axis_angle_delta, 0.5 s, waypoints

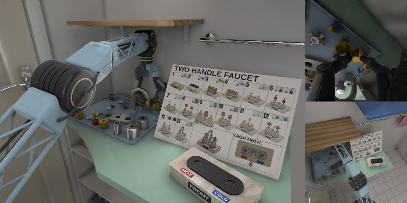R 906 137 894, -2 -8 -100, 62 -78 4, 23, tips 0 -25 176, 30 125 157, 0 21 178, -30 120 161. Camera 249 -393 1250, 72 56 -40, 61 -79 -1

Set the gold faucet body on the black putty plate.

gripper: 0.0; thumb: 0.0 2.8 -1.2; index: 0.0 -0.7 0.6; middle: 0.0 -4.0 -2.1; ring: 0.0 -0.2 0.2
